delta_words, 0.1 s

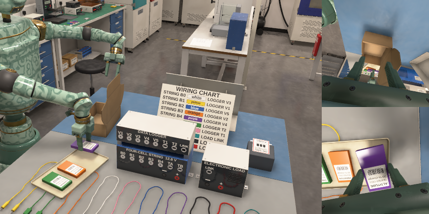R -299 818 1167, 1 100 0, 33 0 94, 57. L -245 676 1662, -12 81 -57, 98 0 -20, 50. Base. Camera 893, 2 46 89, 100 -5 0

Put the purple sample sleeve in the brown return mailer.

R left 7 up 16 away 24 ccw 9 close 10 B500500500
